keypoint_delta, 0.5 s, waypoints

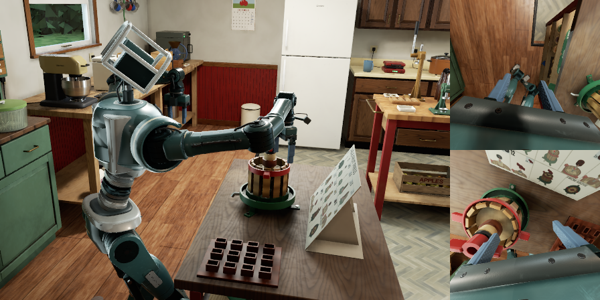R 229 535 1455, 1 100 1, 33 1 -94, 110. L -210 517 1837, 0 100 0, 93 0 -36, 58. Base. Camera 799, 1 34 94, 100 -2 0

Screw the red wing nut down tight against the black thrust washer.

R450501553490500496511500504 L500500500 B500500500
